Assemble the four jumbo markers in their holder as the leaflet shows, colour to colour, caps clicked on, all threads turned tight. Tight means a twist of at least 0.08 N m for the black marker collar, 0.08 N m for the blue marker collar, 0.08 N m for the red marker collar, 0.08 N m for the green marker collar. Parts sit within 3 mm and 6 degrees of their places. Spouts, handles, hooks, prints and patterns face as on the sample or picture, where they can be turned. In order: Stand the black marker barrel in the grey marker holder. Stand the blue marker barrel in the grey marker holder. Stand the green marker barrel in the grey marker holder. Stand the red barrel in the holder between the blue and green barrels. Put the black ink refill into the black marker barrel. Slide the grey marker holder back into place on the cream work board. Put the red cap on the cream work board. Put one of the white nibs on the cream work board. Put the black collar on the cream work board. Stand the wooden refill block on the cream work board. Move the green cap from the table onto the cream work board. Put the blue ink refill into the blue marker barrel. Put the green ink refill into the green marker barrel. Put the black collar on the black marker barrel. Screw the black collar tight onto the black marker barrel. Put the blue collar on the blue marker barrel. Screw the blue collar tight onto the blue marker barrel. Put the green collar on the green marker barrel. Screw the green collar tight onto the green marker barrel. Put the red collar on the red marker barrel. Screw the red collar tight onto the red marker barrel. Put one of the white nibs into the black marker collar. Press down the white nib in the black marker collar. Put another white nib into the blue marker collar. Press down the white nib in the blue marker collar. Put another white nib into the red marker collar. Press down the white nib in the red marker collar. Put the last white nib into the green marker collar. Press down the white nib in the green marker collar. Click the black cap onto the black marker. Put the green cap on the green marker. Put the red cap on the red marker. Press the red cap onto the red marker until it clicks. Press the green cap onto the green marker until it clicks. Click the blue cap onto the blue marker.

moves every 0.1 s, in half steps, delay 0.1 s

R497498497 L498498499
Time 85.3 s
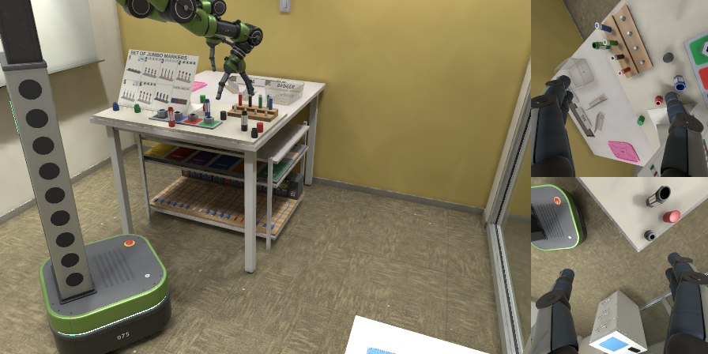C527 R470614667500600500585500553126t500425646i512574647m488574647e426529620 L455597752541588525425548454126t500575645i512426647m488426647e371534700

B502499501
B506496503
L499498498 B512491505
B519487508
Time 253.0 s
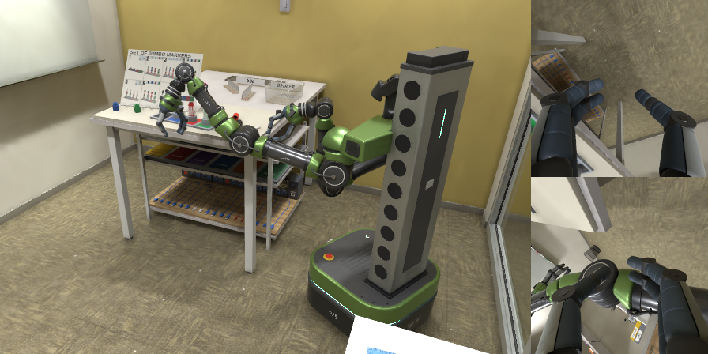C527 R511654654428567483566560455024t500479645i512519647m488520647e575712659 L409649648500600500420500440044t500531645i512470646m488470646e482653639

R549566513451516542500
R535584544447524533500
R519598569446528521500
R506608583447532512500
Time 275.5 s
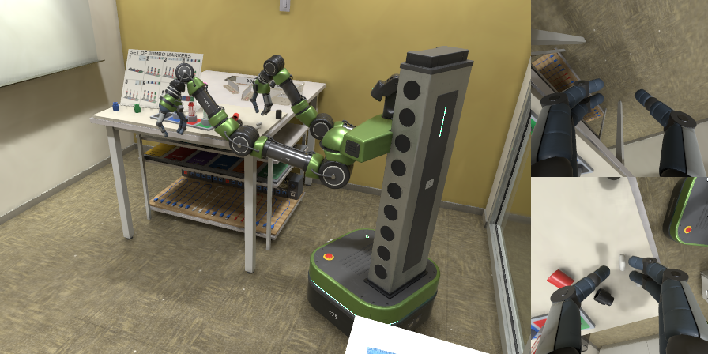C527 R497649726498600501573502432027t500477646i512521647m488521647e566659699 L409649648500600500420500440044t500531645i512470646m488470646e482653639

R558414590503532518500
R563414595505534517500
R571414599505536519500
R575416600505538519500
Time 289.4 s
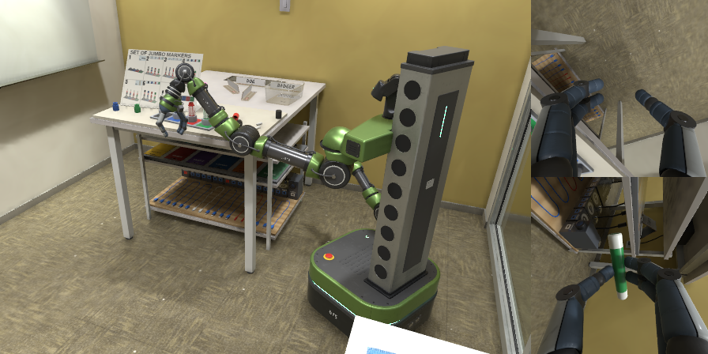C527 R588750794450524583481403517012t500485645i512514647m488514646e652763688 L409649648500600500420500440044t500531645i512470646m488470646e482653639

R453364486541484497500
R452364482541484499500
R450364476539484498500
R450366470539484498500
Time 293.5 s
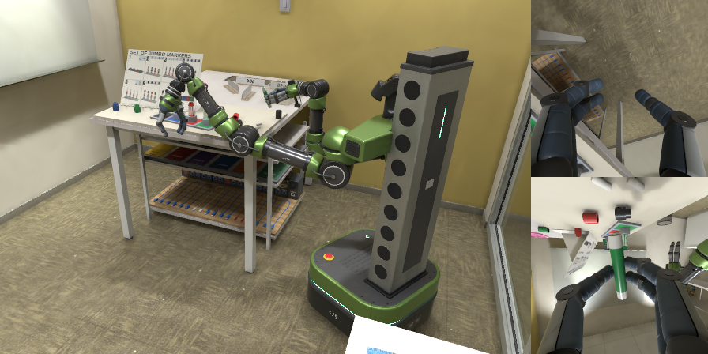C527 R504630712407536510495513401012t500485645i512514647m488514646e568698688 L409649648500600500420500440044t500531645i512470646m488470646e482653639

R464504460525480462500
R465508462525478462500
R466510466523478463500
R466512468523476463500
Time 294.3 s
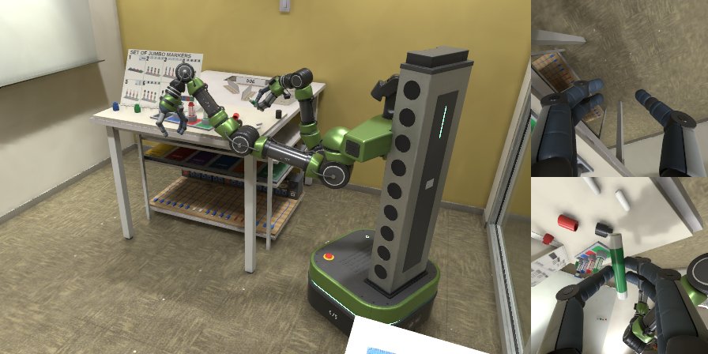C527 R492635700430571503529532410012t500485645i512514647m488514646e564683682 L409649648500600500420500440044t500531645i512470646m488470646e482653639

R472524474519474462500
R475526476517474462500
R476526480517472462500
R476528482515472463500
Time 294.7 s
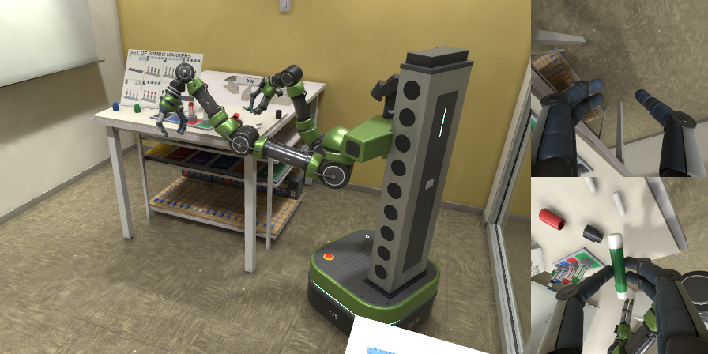C527 R487640696447585501550532419012t500485645i512514647m488514646e563676680 L409649648500600500420500440044t500531645i512470646m488470646e482653639

R477532484512472461500
R479532485510472462500
R479534485508472461500
R480534487508472461500
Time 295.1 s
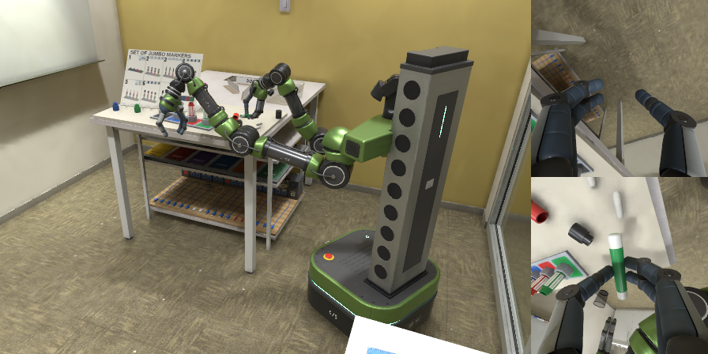C527 R484645694467594500568524431012t500485645i512514647m488514646e563669680 L409649648500600500420500440044t500531645i512470646m488470646e482653639

R483536490506472463500
R485536492504474464500
R488536493504476468500
R490532494500480471500
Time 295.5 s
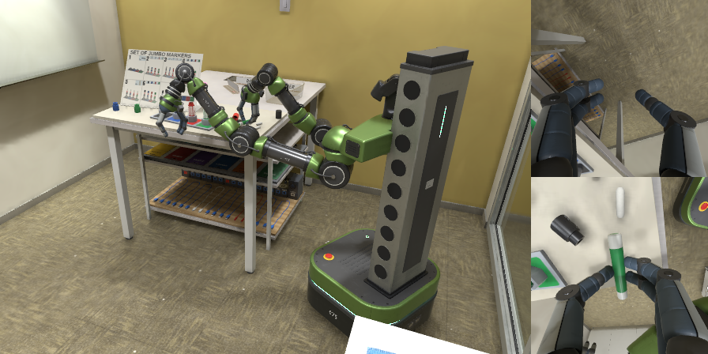C527 R481652692489599500582509443012t500485645i512514647m488514646e564659680 L409649648500600500420500440044t500531645i512470646m488470646e482653639

R495524495501486481500
hold
hold
R502498499
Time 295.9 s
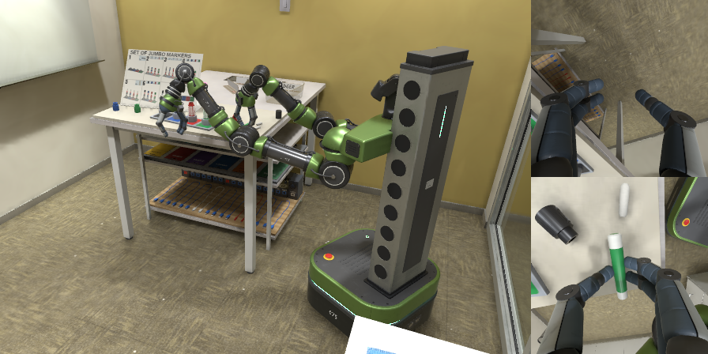C527 R480656691500600500586500450012t500485645i512514647m488514646e565650680 L409649648500600500420500440044t500531645i512470646m488470646e482653639

hold
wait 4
R506498500
hold
hold
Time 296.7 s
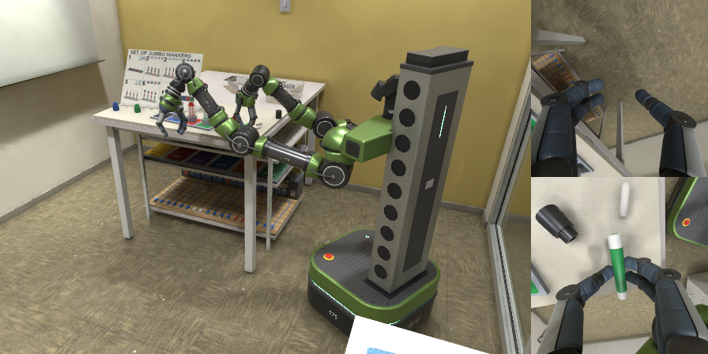C527 R480656691500600500586500450012t500485645i512514647m488514646e565650680 L409649648500600500420500440044t500531645i512470646m488470646e482653639

hold
hold
R504514499
R504530499
R504540499
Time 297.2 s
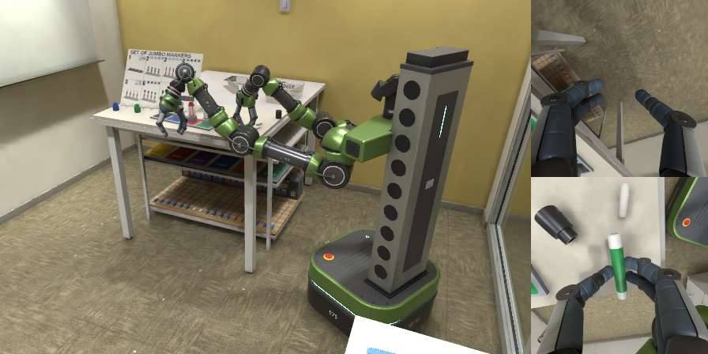C527 R480657691500600500586500450012t500485645i512514647m488514646e565651680 L409648648500600500420500440044t500531645i512470646m488470646e482653639

R504538499
R504526499
hold
hold
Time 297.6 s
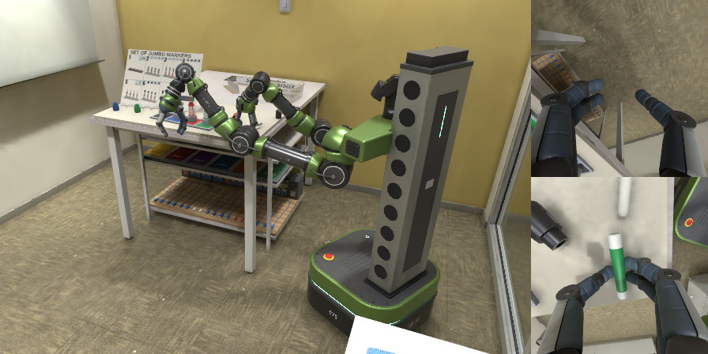C527 R480662691500600500586500450012t500485645i512513647m488514646e564659680 L409649648500600500420500440044t500531645i512470646m488470646e482653639

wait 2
Rt500504499i500496499m500497499
Rt500501500i500499500m500499500
Rt500498500i500502500m500502500
Rt500497500i500503500m500503500
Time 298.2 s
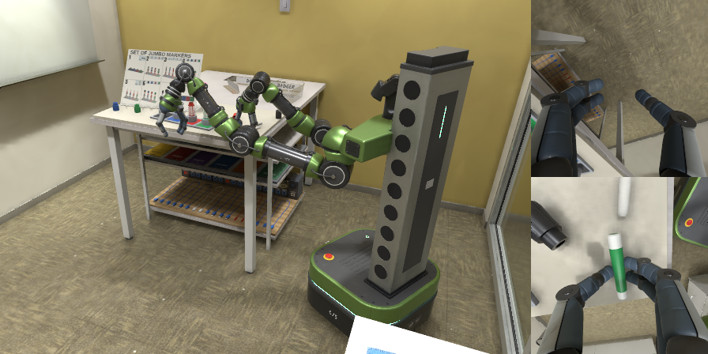C527 R480662691500600500586500450013t500484645i512513647m488515646e564659680 L409649648500600500420500440044t500531645i512470646m488470646e482653639

Rt500496500i500504500m500504500
Rt500495500i500507500m500505500
Rt500494500i500508500
Rt500494500i500508500m500504500
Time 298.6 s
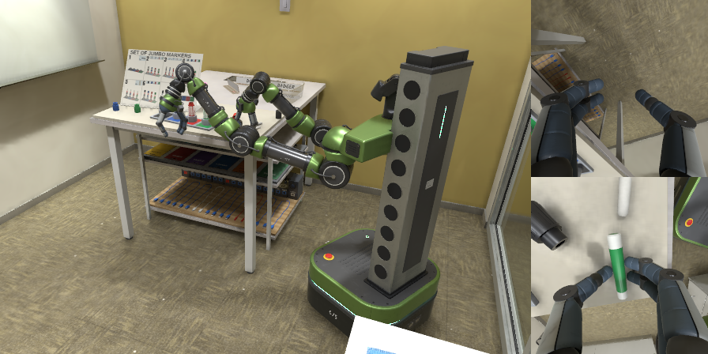C527 R480662691500600500586500450018t500481645i512516646m488518646e564659680 L409649648500600500420500440044t500531645i512470646m488470646e482653639

Rt500495501i500506501m500504501
Rt500496501i500505501m500504501
Rt500499500i500501500m500501500
Rt500504499i500497499m500497499
R502496501t500508498i500494499m500494499
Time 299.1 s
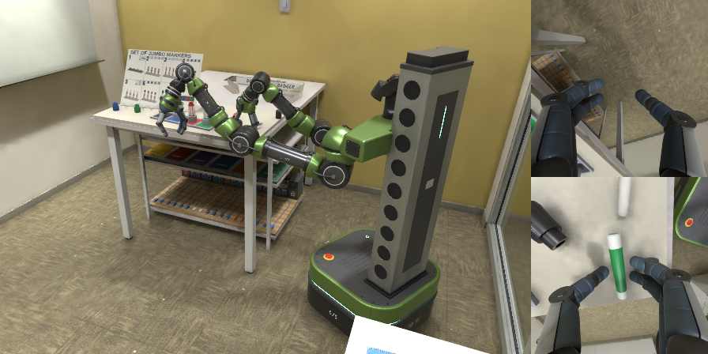C527 R480662691500600500586500450028t500476645i512523646m488521646e564659680 L409649648500600500420500440044t500531645i512470646m488470646e482653639

R502488501t500509498i500493499m500494499
R504472499m500495499
R504456499t500495502i500503501m500504501
R504450499
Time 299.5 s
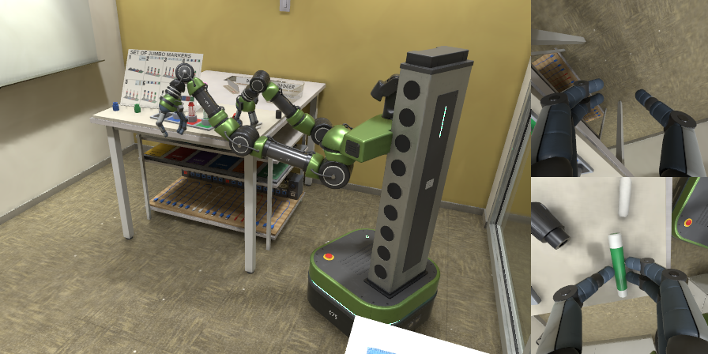C527 R480660691500600500586500450014t500485643i512516645m488515645e564657680 L409649648500600500420500440044t500531645i512470646m488470646e482653639

R502452499t500494502
R502464499
R504478499
hold
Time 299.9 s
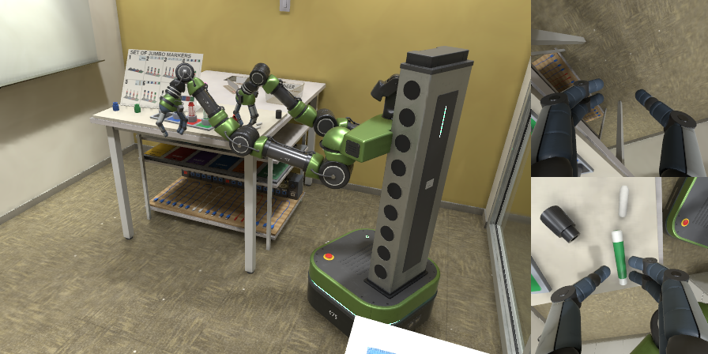C527 R480653691500600500586500450025t500478645i512521646m488520646e566647680 L409649648500600500420500440044t500531645i512470646m488470646e482653639

R504496501
hold
hold
R517492502500500508500t500498500i500502500m500502500
R532488502500502516500
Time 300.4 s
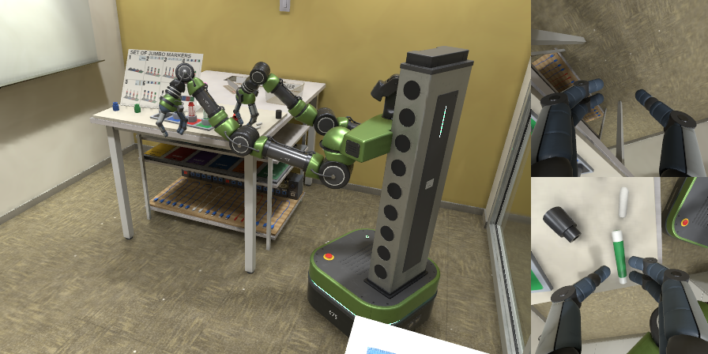C527 R480652691500600500586500450025t500478645i512521646m488520646e566646680 L409649648500600500420500440044t500531645i512470646m488470646e482653639

R553486504499504527500
R568488506499506535500
R582492511499510540500
R591496514498512544500
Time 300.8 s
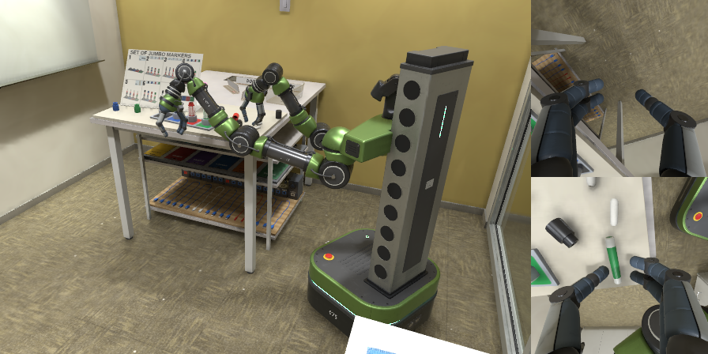C527 R487650692484599500584514448029t500477645i512523646m488522646e563663681 L409649648500600500420500440044t500531645i512470646m488470646e482653639

R597500519498516544500
R599506520496518545500
R601514526493522541500
R600524531490526540500
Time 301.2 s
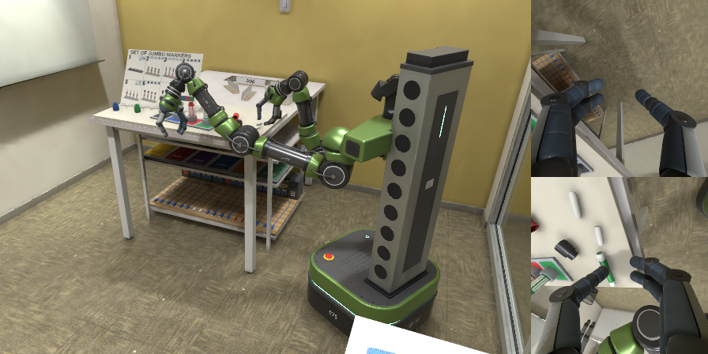C527 R502650695459591502573534441029t500476645i512523646m488522646e565685682 L409649648500600500420500440044t500531645i512470646m488470646e482653639

R597532538488528539500
R595542542487532535500
R590552550484534531500
R588562557481536528500
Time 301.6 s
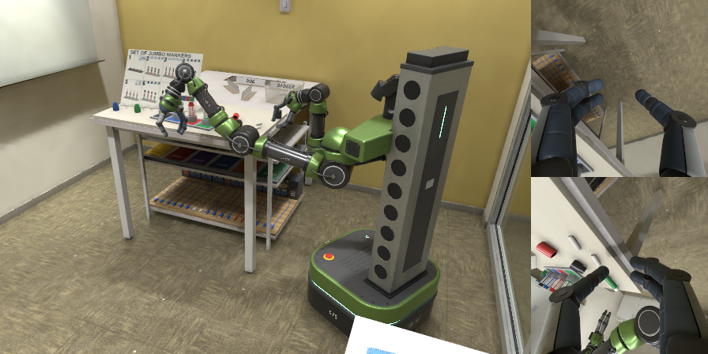C527 R517656701440580504554544428029t500476645i512523646m488522646e569702684 L409649648500600500420500440044t500531645i512470646m488470646e482653639

R585574566480538524500
R580586573481540520500
R572594580481540514500
R566600583482540509500
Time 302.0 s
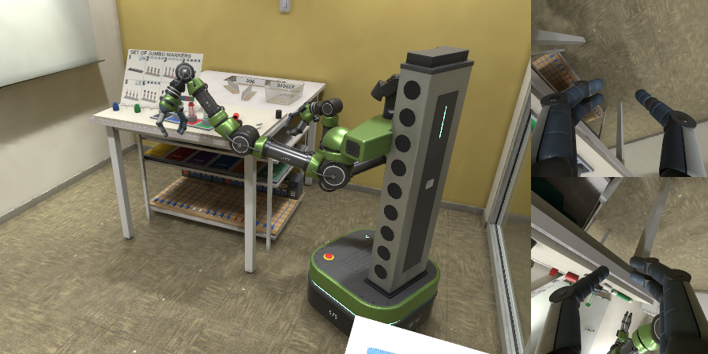C527 R530668711431571510530541414029t500476645i512523646m488522646e578719689 L409649648500600500420500440044t500531645i512470646m488470646e482653639

R559602587485538504500
R555604588487536499500
R552606590488532495500
R547606589490530492500
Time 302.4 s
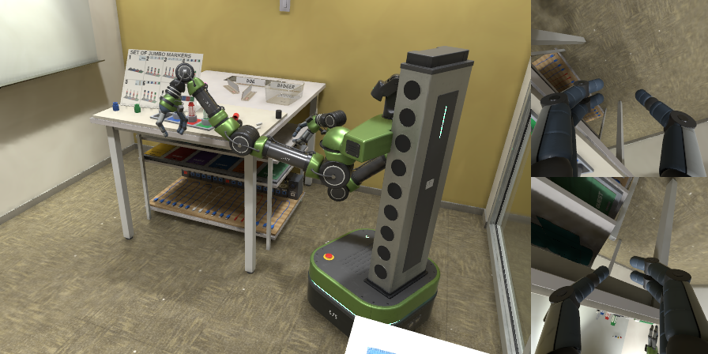C527 R540685726432571518510534406029t500476645i512523646m488522646e592735695 L409649648500600500420500440044t500531645i512470646m488470646e482653639

R547606589493528489500
R547608587495526489500
R549608586496524487500
R548610584496522485500
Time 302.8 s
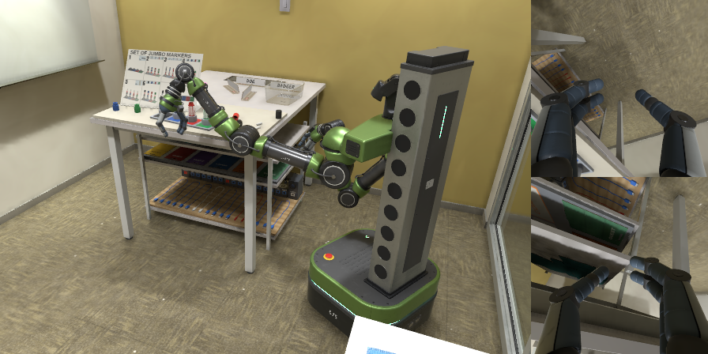C527 R548703740439575525497529404029t500476645i512523646m488522646e606746698 L409649648500600500420500440044t500531645i512470646m488470646e482653639

R552610583498520484500
R553610581498518484500
R557610578498514484500
R560612575497512482500
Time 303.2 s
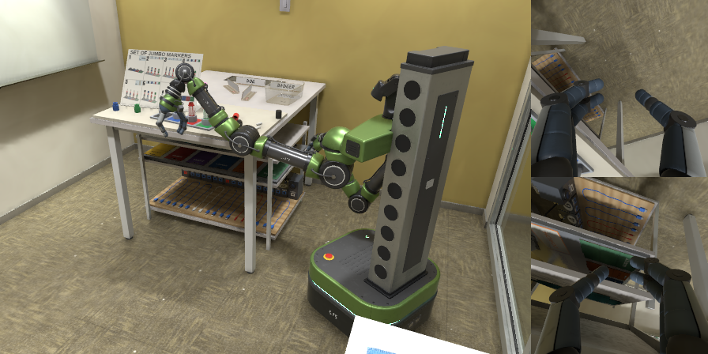C527 R556721754449581529489528405029t500476645i512523646m488522646e621754698 L409649648500600500420500440044t500531645i512470646m488470646e482653639

R563612570497512482500
R566612565497510480500
R568614560497508480500
R572614557497508480500
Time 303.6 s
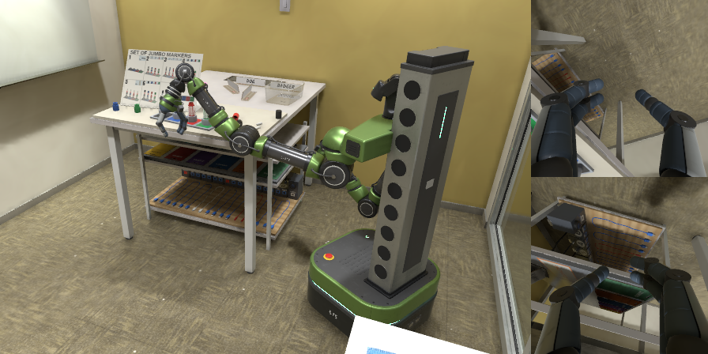C527 R567740765460586530486527405029t500476645i512523646m488522646e633759696 L409649648500600500420500440044t500531645i512470646m488470646e482653639

R576616552497506480500
R579616547495504483500
R581616540495504483500
R582616534495502483500
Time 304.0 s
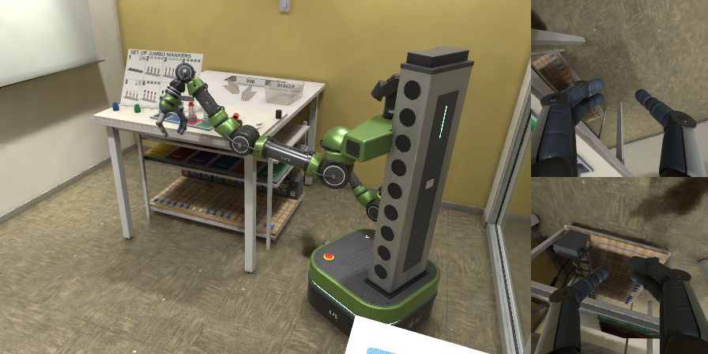C527 R580760774470591529486526404029t500476645i512523646m488522646e643762692 L409649648500600500420500440044t500531645i512470646m488470646e482653639

R582618527495502481500
R584618520493500481500
R587618514491498484500
R588616509491498484500
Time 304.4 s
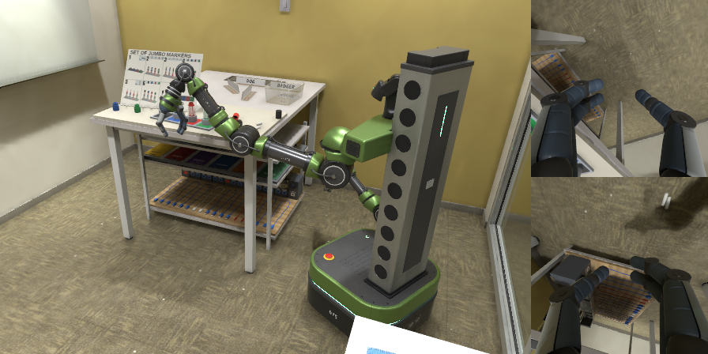C527 R593779778480595525488523403029t500476645i512523646m488522646e651763685 L409649648500600500420500440044t500531645i512470646m488470646e482653639

R590616502492496486500
R590616494490496486500
R589618486490496486500
R588616480490494486500
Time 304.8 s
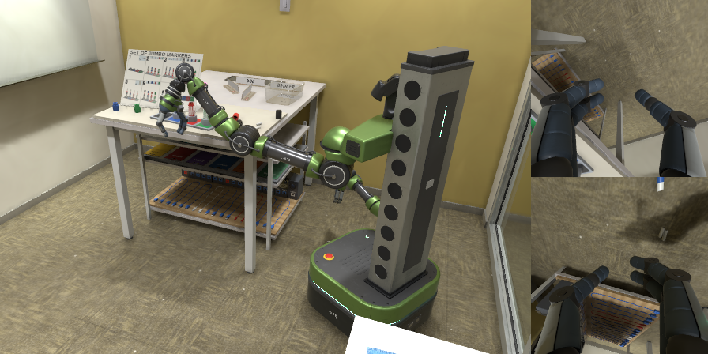C527 R608798778487597519492518402029t500476645i512523646m488522646e657764678 L409649648500600500420500440044t500531645i512470646m488470646e482653639

R586616472488494487500
R586614466488492487500
R584612458487492489500
R582612451487492491500
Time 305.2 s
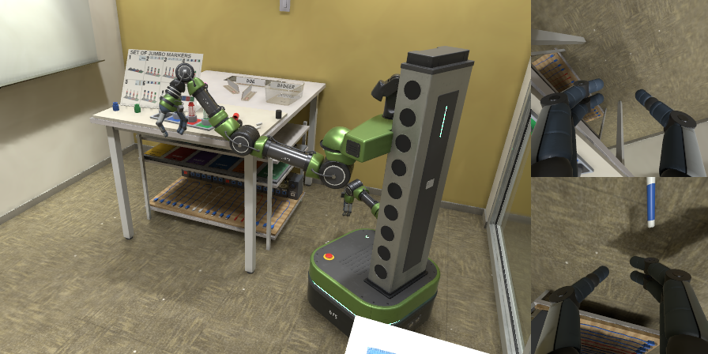C527 R622818773494599512497512401029t500476645i512523646m488522646e661763671 L409649648500600500420500440044t500531645i512470646m488470646e482653639

R576606444487492491500
R569600442488492493500
R561592444488492495500
R552582446491492496500
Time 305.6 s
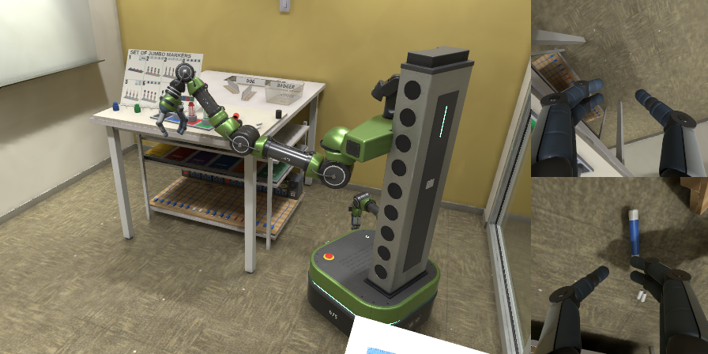C527 R634835764498600504502504400029t500476645i512523646m488522646e662763664 L409649648500600500420500440044t500531645i512470646m488470646e482653639

R535558461493494498500
R519532478
hold
hold
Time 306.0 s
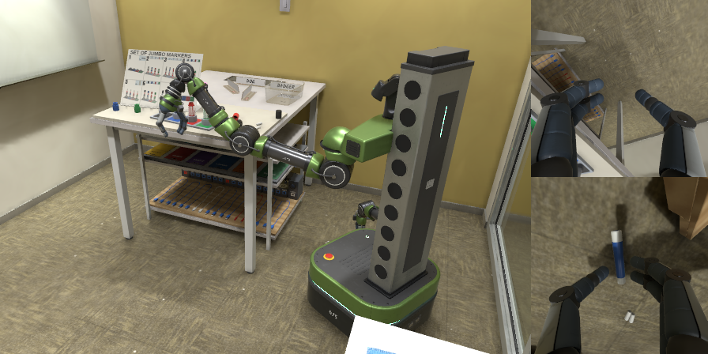C527 R640844758499600500505500400029t500476645i512523646m488522646e662762661 L409649648500600500420500440044t500531645i512470646m488470646e482653639

hold
hold
R500500500
hold
R498502501
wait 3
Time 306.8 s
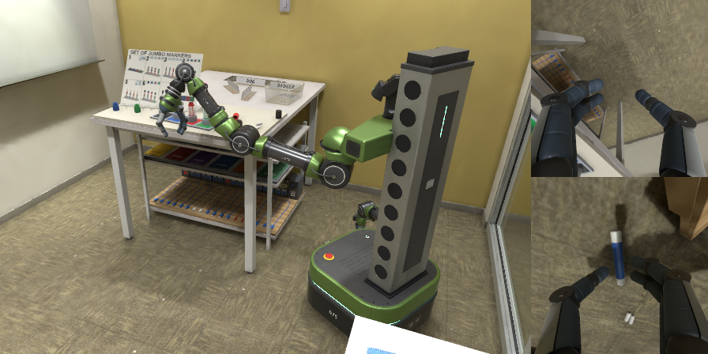C527 R640845758500600500505500400029t500476645i512523646m488522646e662762661 L409649648500600500420500440044t500531645i512470646m488470646e482653639

R500518500
R500536500
R502546499499500498500
R502538499
R500522500
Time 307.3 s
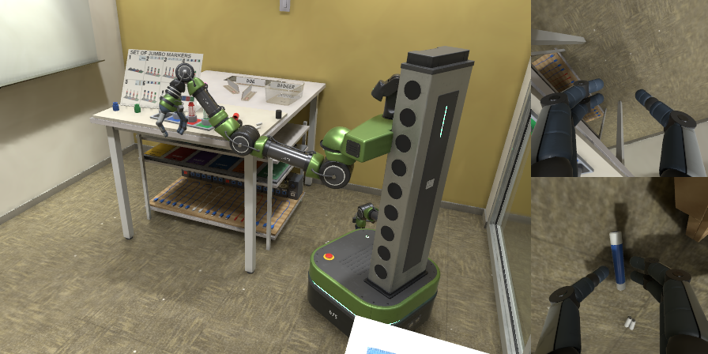C527 R640849757500600500505500400029t500476645i512523646m488522646e662762662 L409649648500600500420500440044t500531645i512470646m488470646e482653639

hold
hold
hold
hold
R500490500e500490500 L502488499e501490502
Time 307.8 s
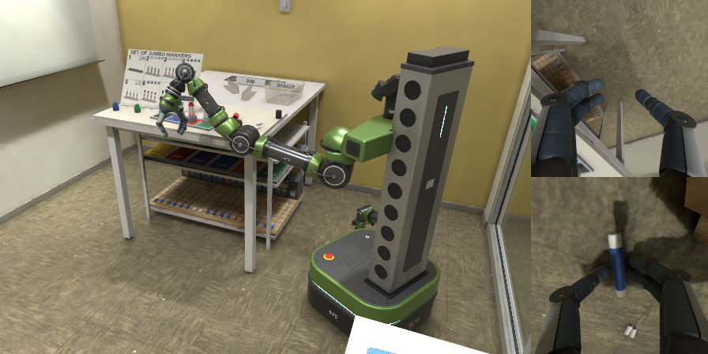C527 R640852757501600500505500400029t500476645i512523646m488522646e661762663 L409649648500600500420500440044t500531645i512470646m488470646e482653639

R500474500e500474500 L502472499e501474502
R500460500e500460500 L502456499e501458502
R500456500e498456501 L504454499e501456502
R500468500e499466502 L502464499e501468502
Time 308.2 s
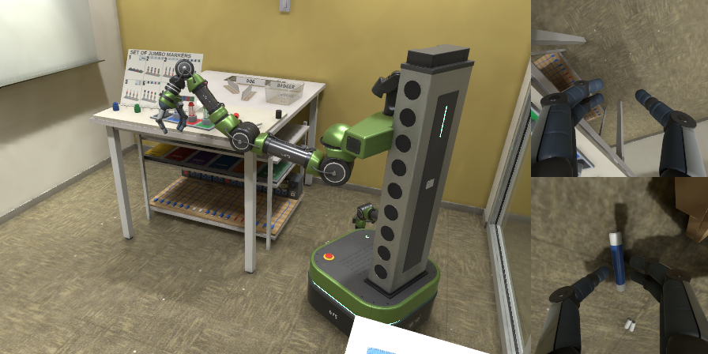C527 R640848757500600500505500400029t500476645i512523646m488522646e661759663 L409644648500600500420500440044t500531645i512470646m488470646e482649639

hold
L502492501
hold
hold
R502516499
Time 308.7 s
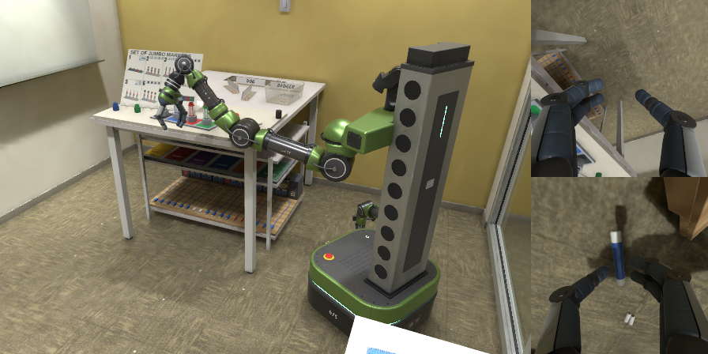C527 R640845758501600500505500400029t500476645i512523646m488522646e661755664 L409641648500600500420500440044t500531645i512470646m488470646e482645639

R502534499501500502500
R502546499
R500546500
R500532500
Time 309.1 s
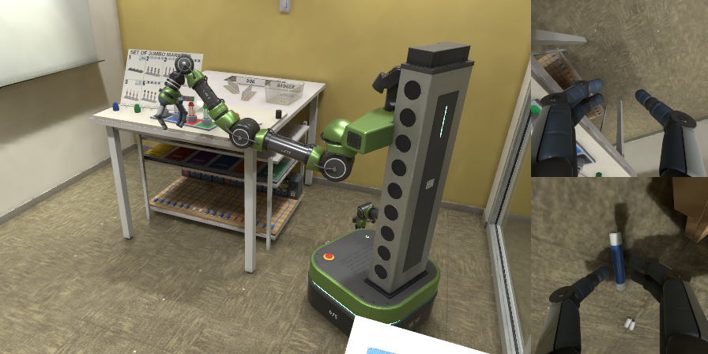C527 R640849757500600500505500400029t500476645i512523646m488522646e661755665 L409641648500600500420500440044t500531645i512470646m488470646e482645639

hold
hold
hold
hold
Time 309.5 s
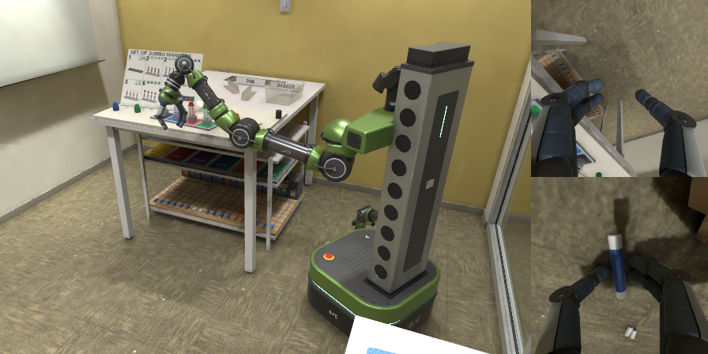C527 R640853758500600500505500400029t500476645i512523646m488522646e660756667 L409641648500600500420500440044t500531645i512470646m488470646e482645639

Rt500505500i500496500m500496500
hold
Rt500505500i500496500m500496500
Rt500505500i500496500m500496500
Rt500505500i500496500m500496500
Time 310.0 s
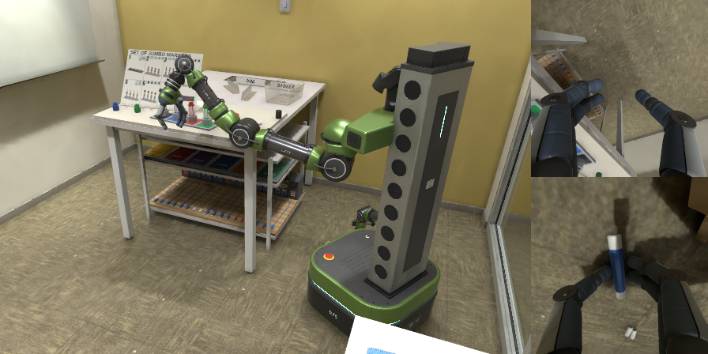C527 R640853757500600500505500400020t500481645i512519646m488518646e660756667 L409641648500600500420500440044t500531645i512470646m488470646e482645639

Rt500505500i500496500m500496500
Rt500505500i500496500m500496500
Rt500501500i500501500m500499500
Rt500504498i500498499m500498499
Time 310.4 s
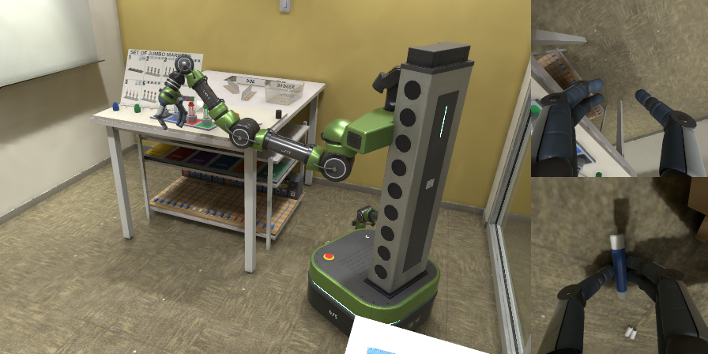C527 R640853758500600500505500400014t500485646i512516647m488516647e660756667 L409641648500600500420500440044t500531645i512470646m488470646e482645639

Rt500507497i500495498m500495498
Rt500509496i500493497m500493497
Ri500493498
R500490500i500493498m500493498
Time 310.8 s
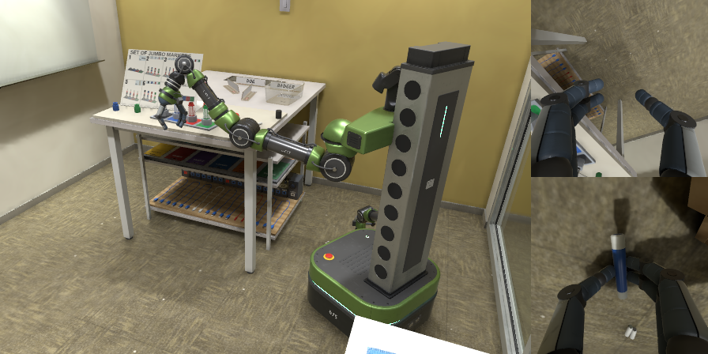C527 R640853757500600500505500400012t500487645i512516646m488516646e660756667 L409641648500600500420500440044t500531645i512470646m488470646e482645639

R500474500
R502452499
R504432501500502500500
R509412504500508500500
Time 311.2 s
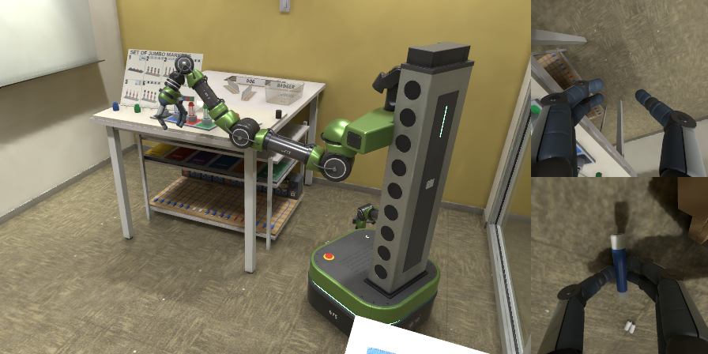C527 R640849757500600500505500400012t500487645i512516646m488516647e661755665 L409641648500600500420500440044t500531645i512470646m488470646e482645639

R514394505500512500500
R517376508501514502500
R517364508501516502500
R516358512501516502500
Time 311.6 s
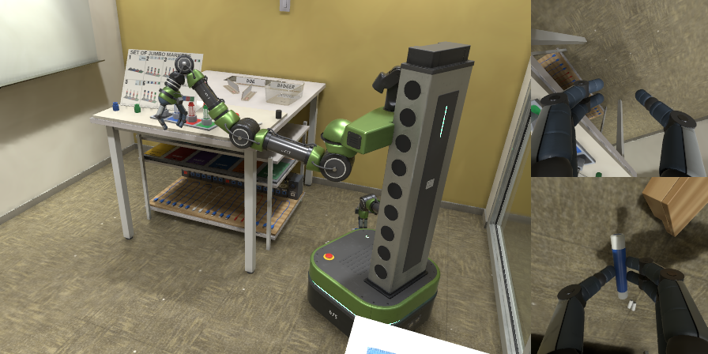C527 R642831758500600501499501400012t500487645i512516646m488516647e662754660 L409641648500600500420500440044t500531645i512470646m488470646e482645639

R512356515502516501500
R507354519504514501500
R500354521506512500500
R494354524507512502500
